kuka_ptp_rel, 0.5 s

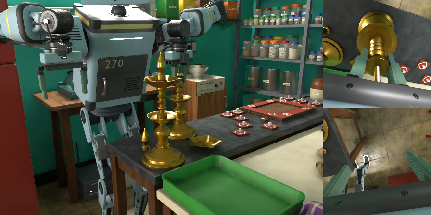R joints -45 115 71 99 101 -91 33, 477 -399 265, 0 0 -100, 0 -100 0, 110. L joints 133 26 -109 110 -73 77 81, 422 87 236, 0 1 -100, -4 100 1, 35. Torso joints 459. Base. Camera 1362 -653 449, -79 55 -26, 57 82 -2

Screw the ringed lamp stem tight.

R: PTP_REL {A1 0.20, A2 -0.07, A3 0.10, A4 0.08, A5 0.03, A6 -0.15, A7 0.04}
L: PTP_REL {A1 -4.28, A2 1.07, A3 5.38, A4 0.02, A5 -2.85, A6 4.37, A7 -61.49}
L: GRIP(0.0)
